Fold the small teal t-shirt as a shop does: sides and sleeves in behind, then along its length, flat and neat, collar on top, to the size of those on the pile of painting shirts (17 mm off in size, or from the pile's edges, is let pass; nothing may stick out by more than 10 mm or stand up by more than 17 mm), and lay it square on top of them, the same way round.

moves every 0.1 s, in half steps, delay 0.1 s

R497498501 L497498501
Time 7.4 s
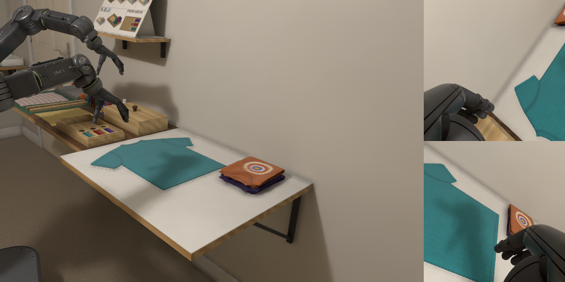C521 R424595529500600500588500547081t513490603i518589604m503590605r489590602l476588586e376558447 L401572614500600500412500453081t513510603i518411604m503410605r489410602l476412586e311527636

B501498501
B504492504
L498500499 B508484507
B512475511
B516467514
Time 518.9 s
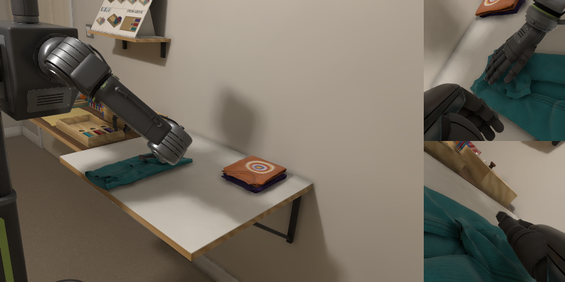C521 R463654569497594534491466594025t547587562i522621582m504628586r485622581l466603571e481588467 L421620576483598494406483469022t513478605i517443606m503444605r489443602l477441592e343554609

R506520502
R501524498
R501528498
R499528497
R499526497 L503500503
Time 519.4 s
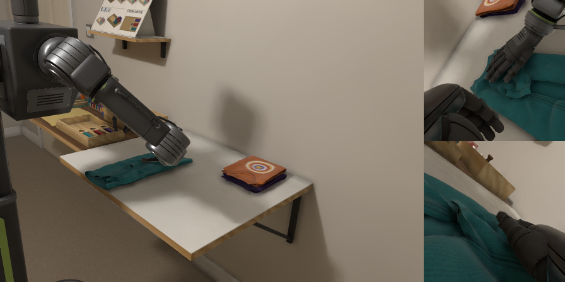C521 R465658570497594534493466594025t547587562i522621582m504628586r485622581l466603571e479590468 L421620576483598494406483469022t513478605i517443606m503444605r489443602l477441592e343554609

R499522497 L510502508498498499500
R499514497 L517504511498496499500
R498504499 L522506515496496499500
R498488499498502499500 L528506517496494499500
R497472497 L529506519497494497500
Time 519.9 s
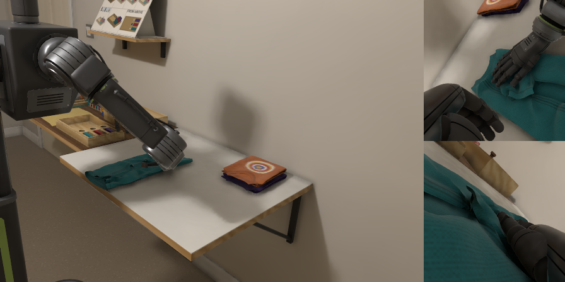C521 R465662570497594534493466594025t547587562i522621581m504628586r485622581l466603571e477592469 L423621578484598493407482468022t513478605i517443606m503444605r489443602l477441592e344554609

R498456495496504499500 L533506521497494497500
R498444493494506498500 L534506523497494497500
R500438494492508499500e532464495 L536508524495492496500
R502434494489510500500e532460499 L538508525494492498500
R506434496487514501500e531458503 L537508527494492498500
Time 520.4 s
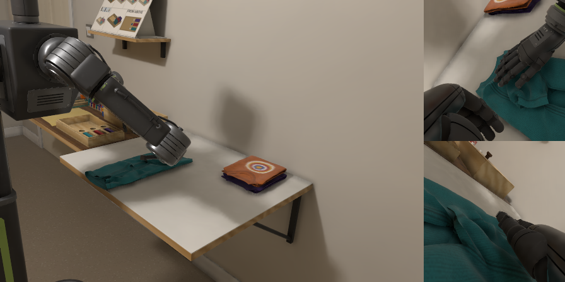C521 R465654569499595531496469595025t547587562i522621582m504628586r485622581l466603571e480588467 L430622582485598490408483465022t513478605i517443606m503444605r489443602l477441592e348555609

R508434495485518501500e528460506 L539508527495492496500
R510434495480524501500 L539508527495492496500
R514436497478528502500 L539508527495492496500
R516438497475530503500 L538508525495492496500
R517440500475530503500 L537510527497492497500e531500497
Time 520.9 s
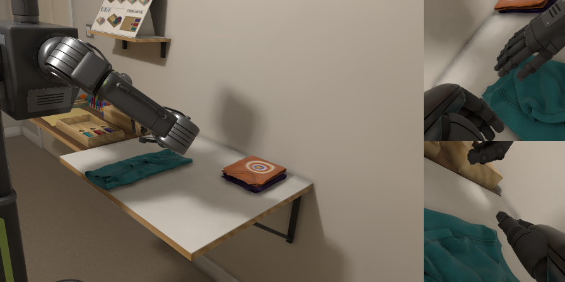C521 R467642568502598521509479597025t547587562i522621582m504628586r485622581l466603571e486581467 L437624587488598485410483461022t513478605i517443606m503444605r489443602l477441592e352556608

R516442502475530503500 L538510525497492497500e529502496
R518444504475530503500 L535508526496494499500
R515446506476530506500 L534506523496494499500
R514450508478528507500 L532506523497494497500
R512454507480526507500 L531506520497494497500
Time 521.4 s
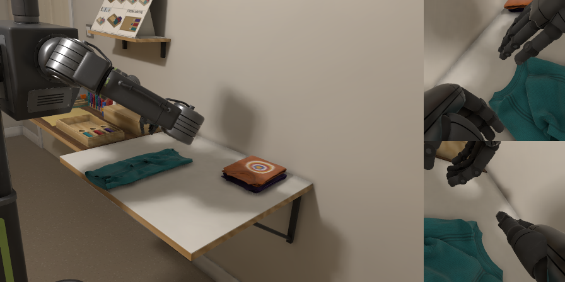C521 R471631568501600504529496596025t547587562i522621582m504628586r485622581l466603571e488576473 L445626592490598481411482457022t513478605i517443606m503444605r489443602l477441592e358557608

R512458509483524506500 L527506519497494497500
R511462506485522507500 L523504517497494497500
R509468505487518506500 L520504514
R505476504490512503500 L514502509
L507500505498498499500
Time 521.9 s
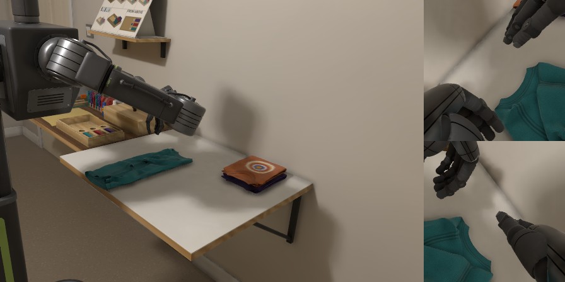C521 R473623569496600493544508589025t547587562i522621582m504628586r485622581l466603571e489572479 L450628596492597479413483454022t513478605i517443606m503444605r489443602l477441592e362558606

hold
L501498498
hold
hold
hold
hold
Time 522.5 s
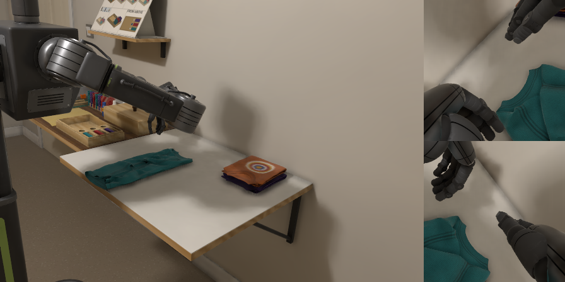C521 R474622570495599490546511588025t547587562i522621582m504628586r485622581l466603571e489571481 L452628597492597478413482454022t513478605i517443606m503444605r489443602l477441592e363559606

hold
L499500497
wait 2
Rt503498501i500499501 L499498497
Rt516484510i498492509m500495505r500498503l500500501
Rt518460525i497482516m500484513r502491509l502497504
Rt499437537i496475518m500472516r503482515l504495506
Rt463425533i497477514m500470513r504475516l507491510
Rt451440517r502482510l507490509
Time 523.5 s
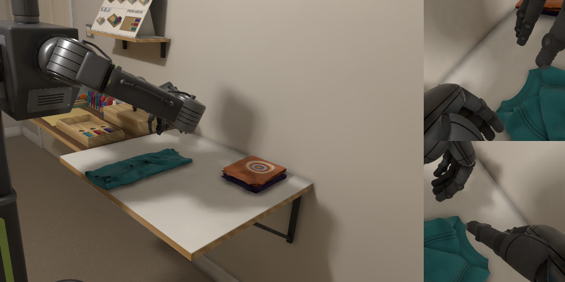C521 R474622570495599490546511588044t564551587i519603598m504612599r487612591l468601575e489571481 L452628597492597478413482454022t513478605i517443606m503444605r489443602l477441592e363559606

Rt466464503m500489502r501486506
Rt486484497
Rt492494498l502496503
R502500501502500501500t494507500i500494501m500494500r500493500l502494504 L500500500t500505500i500496500m500495500r500495500l500496500
R507504505503500503500t496514501i500489501m500488500r500489500l501490506 L506502502
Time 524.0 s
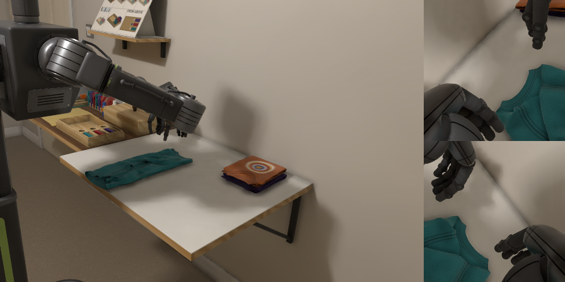C521 R474622570495599490546511588081t517490604i518590604m504590605r489590602l475590584e489571481 L452628597492597478413482454022t513478605i517443606m503444605r489443602l477441592e363559606

R514508509502502505500t499515501i500488501m500487501r500489500l501491505 L511506504502498501500r500497500
R518512513504502506500t500512500i500488500m500487500r500488500l501491504 L517508506
R522514515503502508500t500511500i500488500m500488500r500488500l501489502 L518510509503496499500
R523516517505502508500t500511500i500489500m500488500r500489500l500488501 L522510510501496498500
R525516518505502508500t500504500i500490500m500490500r500489500l500489500 L524512511501496498500
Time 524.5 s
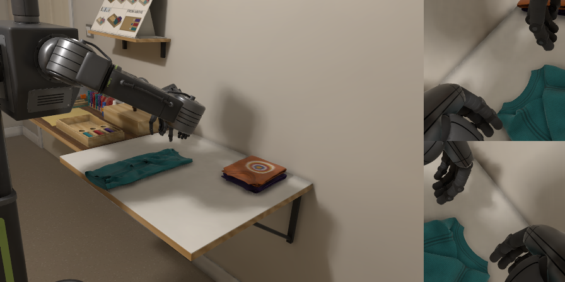C521 R476623572492599492547511588049t513509605i518571605m504571605r489572602l477574592e488572481 L454629598492597478414482453031t513482605i517439606m503439605r489439602l477437592e365559605

R527518519505502508500t500503500i500495500m500495500r500495500l499496500 L524514511501496498500
R529522519505504508500t500503500i500497500m500497500r500496500l500497500e495502513 L525516512501494498500
R529524519505506508500t500499500m499500500 L525518512503494497500
R529526519506506507500t500507498i500494499m500497499 L527520512503494497500
R527528519504508506500t500502500i500499500m500499500 L527520512503494497500
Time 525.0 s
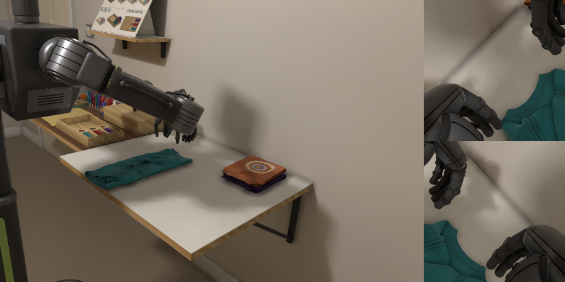C521 R481627576486599495548511587034t513516605i518562605m504562605r489562602l477564592e488573483 L459632601494597478415483450031t513483605i517439606m503439605r489439602l477437592e370562603

R527530519504510506500t500506499i500497500m500498500 L527522512503492497500
R525532518503512503500t500498500i500502500m500501500 L527522512503492497500
R524534515503512503500t500498500 L526524510503492497500
R520534514502512501500m500501500 L524526509504492495500e531514480
R519536512502514501500 L521528508
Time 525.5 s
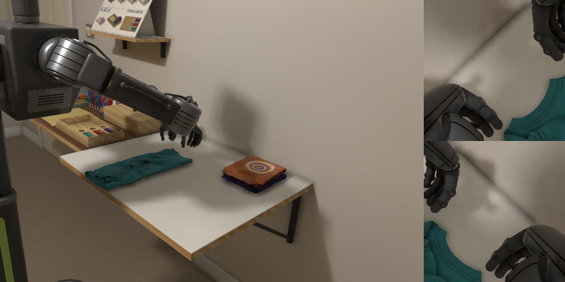C521 R487634580482598498553511584029t513519604i518560605m504561605r489562602l477563592e485575486 L465637603496598480417486446031t513483605i517439606m503439605r489439602l477437592e375565600

R515538510501514498500 L517528506504494495500
R512538507501512498500 L513530505503494497500
R509538505501510498500 L511530504
R506536502 L507530503501496498500
R502536501 L504526501
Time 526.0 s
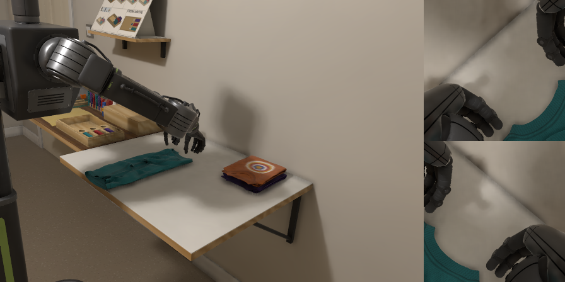C521 R490641582481598500559511580031t513518604i518561605m504561605r489562602l477563592e482578489 L469643605499598481419488442031t513483605i517439606m503439605r489439602l477437592e380568596

R501532498 L501524498501498498500
R499530497 L499524497
R498522499 L496518499
L498510499
hold
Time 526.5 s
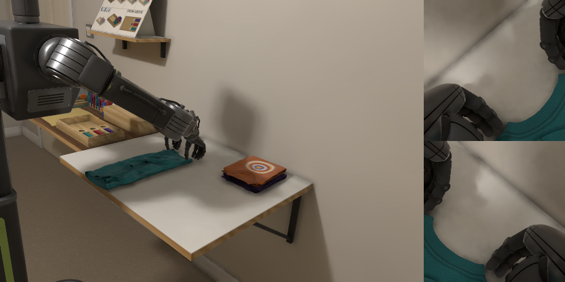C521 R491648583482598501561511579031t513518604i518561605m504561605r489562602l477563592e479580491 L469648605500598481420489441031t513483605i517439606m503439605r489439602l477437592e382571594

hold
hold
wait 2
R497502497503500499500 L497502497503500497500
R497506497504500495500 L498506495504500495500
R497508497507500494500 L498508495507500494500
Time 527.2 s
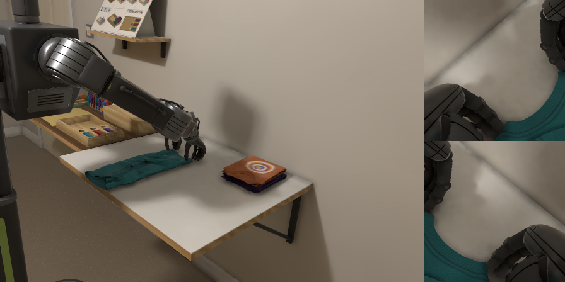C521 R491649583482598501561510579031t513518604i518561605m504561605r489562602l477563592e479581491 L470649605501598482420490441031t513483605i517439606m503439605r489439602l477437592e382571593

R496508499507500494500 L498508495507500494500
R496506499 L497506497
hold
hold
hold
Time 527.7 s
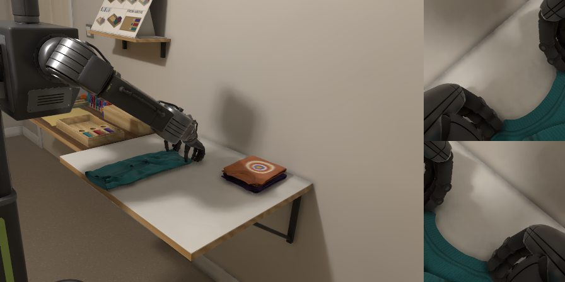C521 R490650583485599504561506579031t513517604i518561605m504561605r489562602l477563592e478582490 L470650605504599485419494441031t513482605i517439606m503439605r489439602l477437592e381573593

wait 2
Rr500499500 Lt500498500i500502500r500501500l500499500
Rt500504500i500496500m500496500r500494500l500495500 Lt500494500i500506500m500505500r500505500l500504500
Lt500494500i500506500r500505500l500504500
Ri500496500m500496500r500494500l500495500 Lt500494500i500507500m500505500r500505500
Rt500503500i500496500m500496500r500494500l500495500 Lt500495500i500506500m500505500r500505500l500504500
Rt500503500i500496500m500496500r500494500l500495500 Lt500495500i500507500m500505500r500505500l500505500
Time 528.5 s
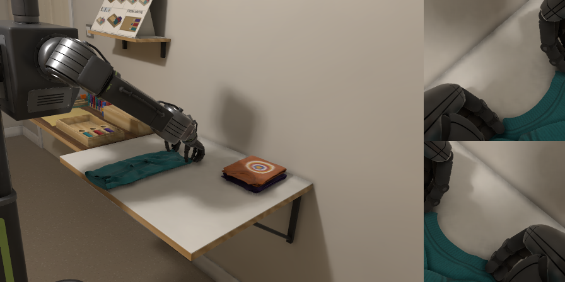C521 R490650583485599505561506579024t513521604i518557605m504558605r489556602l477559592e478582490 L469650605504599485419494441021t513478605i517446606m503443605r489444602l477441592e381573593

Rt500503500i500496500m500496500r500494500l500495500 Lt500494499i500507499m500505500r500506500l500505500
Rt499504500i500496500m500495500r500494500l500495500 Lt500493499i500507499m500505500r500506500l500505500
Rt499504500i500496500m500495500r500494500l500495500 Li500506500m500505500r500506500l500506500
Rt500504500i500496500m500495500r500494500l500495500 Lt500495500i500505500m500505500r500506500l500506500
Rt500505500i500495500m500495500r500494499l500495500 Lt500495500i500506499m500506500r500506500l500506500
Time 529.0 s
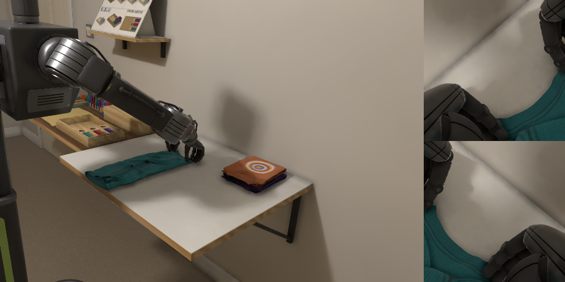C521 R490650583485599505561506579015t513524604i518551605m504551605r489546603l477551592e478582490 L469650605504599485419494441007t513472605i518455606m503451605r489453602l477448592e381573593

Rt500505500i500495500m500495500r500494499l500495500 Lt500493500i500506498m500506500r500506500l500506500
Rt500506500i500495500m500494500l500495500 Lt500492499m500506499r500506499l500506500
Rt500506500i500495500m500494500l500495500 Lt500496499m500507499l500506499
Rt500507499i500494499m500494499l501496500 Lt500485495i499506498m501505498
Rt500508499i500494498m500493499 Lt503469486i498515493m501508495
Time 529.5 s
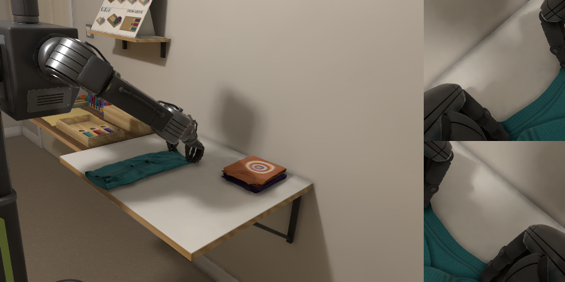C521 R490650583485599505561506579003t513528605i518545606m503544606r489539602l476543592e478582490 L469650605504599485419494441001t513471606i518458605m503457606r489462602l477458592e381573593

Ri500496499m500496499 Lt505457474i497522488m502511492
Rt502521492i499491496m500494496 Lt506456471i497524486m501513492
Rt504535482i498483492m501490494 Lt506457472m502512493
Rt507543472i496478487m502487492
Rt506539474i497480488m502486492
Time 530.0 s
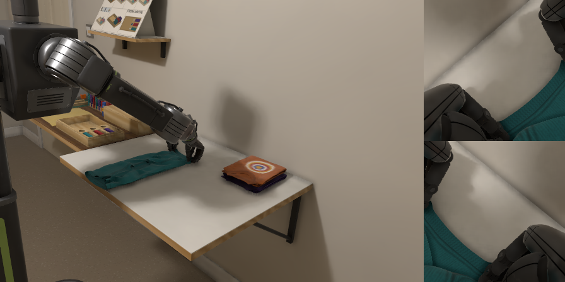C521 R490650583485599505561506579000t513535604i518538604m503542606r489538602l477540592e478582490 L469650605504599485419494441000t514467605i518457606m504458605r489462602l477460591e381573593

R497500497 L497500497m500512493
Rm502484491
R495500496 L495500496
R495502496
R495502496 L495500496
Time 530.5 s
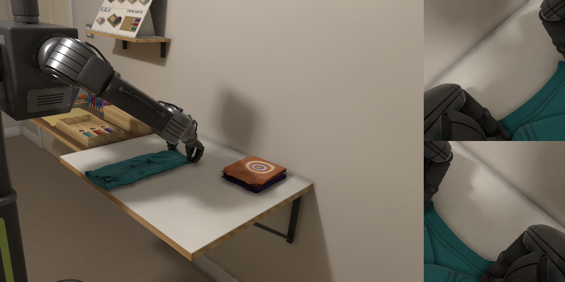C521 R490650582485599505561506579000t511538603i518537604m503545607r489538602l477540592e479582490 L469650605504599485419494441000t514465605i518456606m503460604r489462602l477460591e380573593

R495502496 L495500496
R496502494 L494502493
R494502493 Lt506463474
hold
L495500496
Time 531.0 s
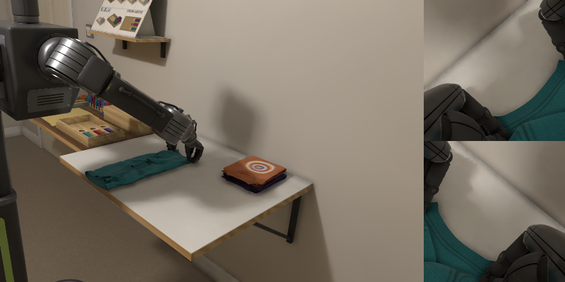C521 R490650582485599505561506579000t511538603i518537604m503545607r489538602l477540592e479583489 L469650604504599485419494441000t513462604i519454607m503461604r489462602l477460591e380573594

R497502497 Lt506465475
L497500497
hold
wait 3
R497498497 L497496497
R495494496 L497492497
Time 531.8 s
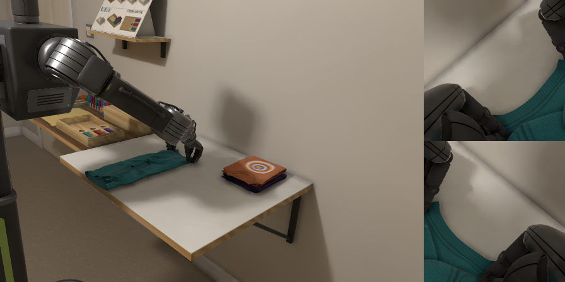C521 R489650582485599505561506579000t511538603i518537604m503545607r489538602l477540592e479583489 L468650604504599485419494441000t513461603i519454607m503461604r489462602l477460591e379573594

R496488494501500498500 L495486496501502498500
R496482494 L495480496
R494476493t507532479i497483490m502483491e511488493 L493476495
R493474495503498499500t505525486i498487493m501485493 L491474495
R491472495t504518492i499491496m502488494 L492474493501502498500e493482512
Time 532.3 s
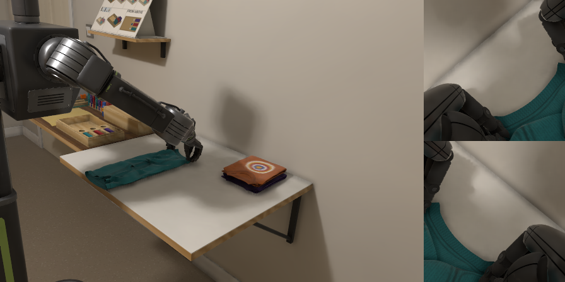C521 R489648581486599505561505579000t511539603i518537604m503545608r489538602l477540592e480582487 L468648603505599485419495442000t513461603i519454607m503461604r489462602l477460591e378572595

R494474493t504516493i499492496 L494474493
R494476493 L493476495
R493478495t505517492 L493478495
R495484496 L495482496
L495488496500502500500
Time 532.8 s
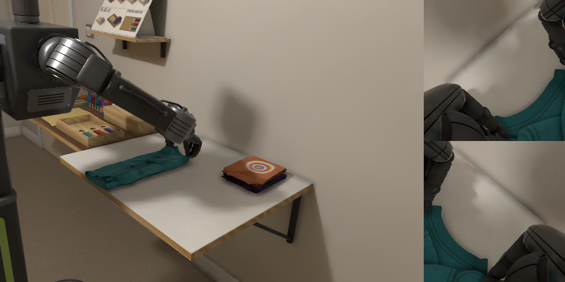C521 R488643580486599506560504580000t508537603i515537604m507548609r489538602l477540592e482580485 L467643603505599486419496442000t513461603i519454607m503461604r489462602l477460591e376569598

hold
hold
hold
R494488493503498497500 L494490493503500497500
R487478489504496495500 L487480489504502495500
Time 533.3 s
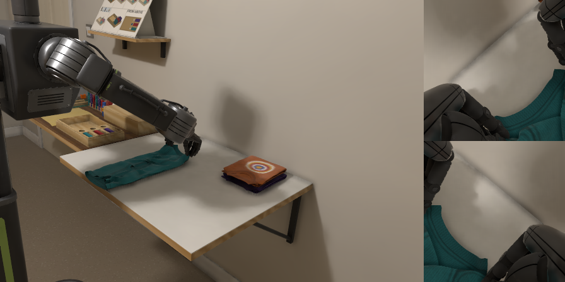C521 R487642580486599506560504580000t508537603i515537603m507548609r489538602l477540592e482580485 L466642602505599486418496443000t513461603i519454607m503461604r489462602l477460591e375568598

R481470482507494494500 L481470482507502494500
R476464478507494494500 L476464478507504492500
R472460472509492493500 L471460474507504492500
R468458471509492493500t507520491i501491496m497485492 L466458470508506490500
R464458465510492491500t508524488i501489494m497483491 L462458464508506490500
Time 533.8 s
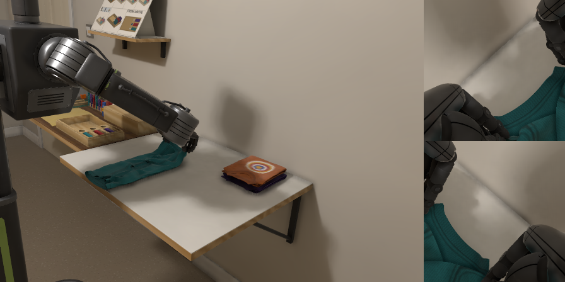C521 R484636577490599510557498582000t508537603i515537603m508548609r489538602l477540592e484580480 L463636599509599490417502444000t513461603i519454607m503461604r489462602l477460591e369567601

R459458461512492490500t508527485i500487493m497482491 L457458460509506488500
R453460455512490490500t509530482i499486492m498481490e513496449 L453460455509506486500
R448464451515488489500t510530480i498487492m503480489 L448464451510506485500e445502511
R442468444515488489500t509531478i498486490m504479488 L441468446512506485500
R439472441517488489500i498486491 L438472443513508483500
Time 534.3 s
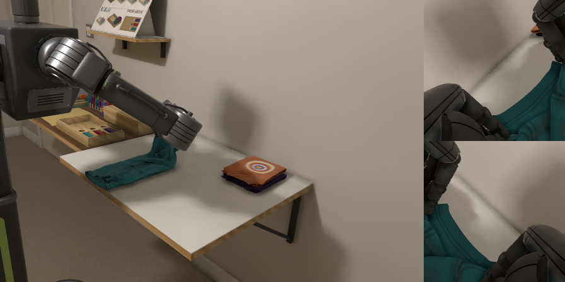C521 R476629569496598518551487585000t510543601i517533602m502548609r489538602l477540592e487579470 L455629591518598496416513448000t513461603i519454607m503461604r489462602l477460591e359567604

R436476437518488487500 L434476437513508483500
R433480434519488488500 L430480435512510481500
R432486432519488488500 L429486433512510479500e434522492
R430490431519488488500 L427490432512510479500
R428496430522490487500e478518434 L427498432515508478500
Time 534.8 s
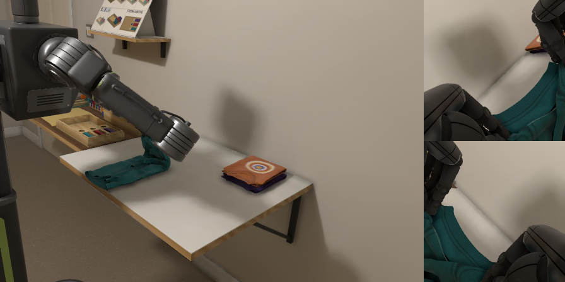C521 R464624557503595530543472586000t510544601i517532602m501548609r489538602l477540592e486582457 L442624580530595504415528455000t513461603i519454607m503461603r489462602l477460591e346571604

R428502430523492485500e473520434 L425504431515506478500
R428510430525494486500 L425510431515506476500
R428516430525496486500 L427514432515504476500
R430520431526498486500 L428520430515502476500
R429526433526500486500 L429524433516498474500e453546459
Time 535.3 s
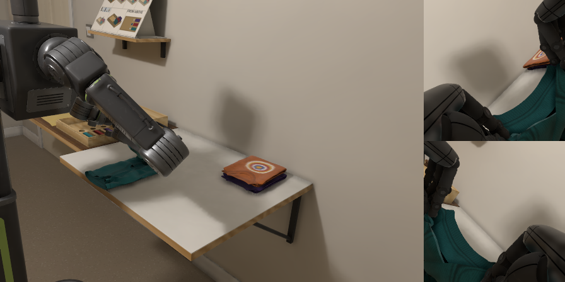C521 R451625544510589544536455582000t510544601i517532602m501548609r489538602l477540592e480586444 L429625567544589512419545462000t513461603i519454607m503461604r489462602l477460591e334577599

R431530433527502485500 L431530433516498474500
R433534434525502484500e447530452 L433532434516498474500
R434536437525502484500e451526460 L437536436514498473500e455550444
R436536437525500486500 L438536438514500475500e447550435
R439536441525500486500 L440536439515502476500e439546428
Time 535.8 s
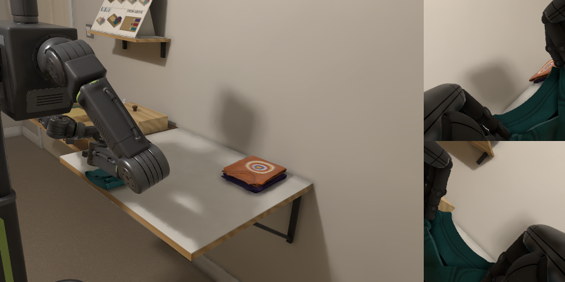C521 R438631532519579559531438572000t510544601i517532602m501548609r489538602l477540592e470592433 L417630555558578521429562466000t513461603i519454607m503461604r489462602l477460591e325586591

R441536441524498488500t508526482i498488492m504480489 L439536441515502478500e439538428
R446536445522496487500t507523485i498490494m503481490 L443536447514504480500e446532433
R449536449519494488500t507520488i499492495m504482491 L446538450512504481500e454526440
R453538455517494489500t505513494i499496498m503484492 L452538456511504483500e463522445
R458536458516496491500t505511495i499496498m503485493 L458538458510504485500e470520448
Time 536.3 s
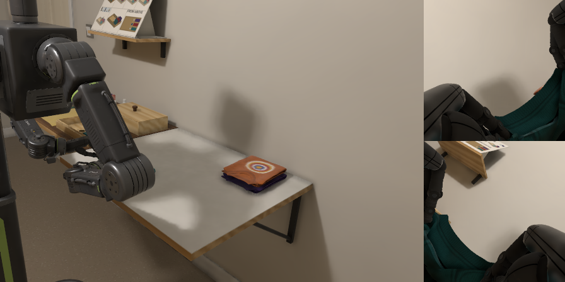C521 R428637522525567570524426562000t509544601i517533602m500548609r489538602l477540592e462595428 L406637545569567527438574474000t512461603i519454607m503461604r489462602l477460591e314594578

R465536463514496492500e467516492 L464536465509504486500e474518450
R469536469511498493500e462516488 L467536468507504488500e478518451
R474536473508498495500e461514485 L474534473505502491500e484516458
R479532477508500497500i497494497e464514488 L479532477505500493500e488516463
R487522484e475508493 L486522486
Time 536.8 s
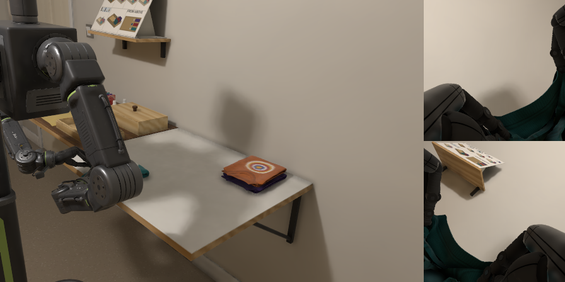C521 R422644516526559576519420556000t513544601i519535603m505548610r489538602l477540592e456599427 L400644539575559529445581479000t512461603i519455606m503461604r489462602l477460591e309597568

Ri497494497 L492512493
hold
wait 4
L500500500
hold
L502502501
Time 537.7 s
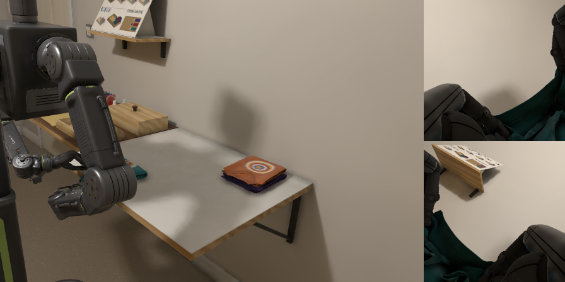C521 R420646514527558577519419555000t512544601i518536603m505548610r489538602l477540592e453600426 L398646537576558530446581480000t513460603i519454607m503460604r489462602l477460591e309599565

hold
hold
hold
hold
hold
hold
hold
hold
hold
hold
hold
hold
hold
hold
hold
hold
hold
hold
hold
hold
hold
hold
hold
hold
hold
hold
hold
hold
hold
Lt506468477
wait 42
R506492507497498501500 L504492506497500503500
R512484513492498503500 L510484512495502507500
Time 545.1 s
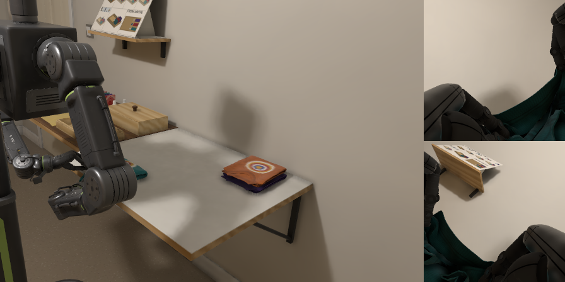C521 R421646514527558577519419555000t512544601i518536603m505548610r489538602l477540592e453600426 L399646538576558530445581480000t512459602i519454607m503459605r489462602l477460591e309599565

R518476520490498505500 L518474520494502511500
R521470523486498508500 L523468524493504512500
R526466527484496509500 L527464530491504514500
R529462530483496511500 L529460530490504515500
R534456534481496510500 L532458534488504519500
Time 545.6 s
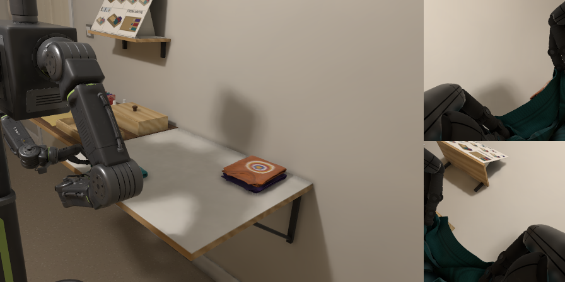C521 R424642518523565572521424562000t512544601i518536603m505548610r489538602l477540592e456597425 L402642542571565526439576477000t512459602i519454607m503459605r489462602l477460591e308596569

R535452537479496511500 L535452537488504521500
R536450539477496510500 L539450538487504523500
R538446542476494512500 L541446539486506525500
R539444543474494514500 L542444542486506527500
R541442545471494515500 L544442542483506528500
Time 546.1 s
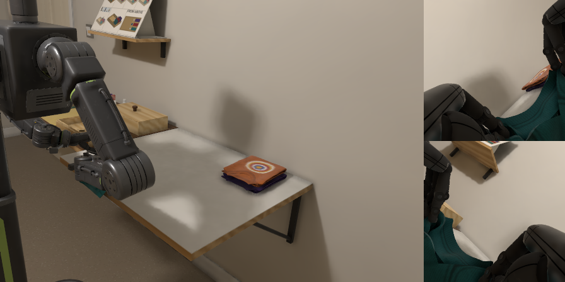C521 R431633525516577562525436573000t512544601i518536603m505548610r489538602l477540592e463592424 L409633549561577518428563473000t512459602i519454607m503459605r489462602l477460591e307591576

R541442545468496516500 L544442542482504530500
R542442548466496517500e561476553 L546440543482504532500
R542440548466496517500e565472565 L546442543483504534500
R544442549463496518500t503515492i498491495m499483491 L547442545482504536500
R545442551463498518500t504519490i498489494m500482491 L549444546482502536500e577462568
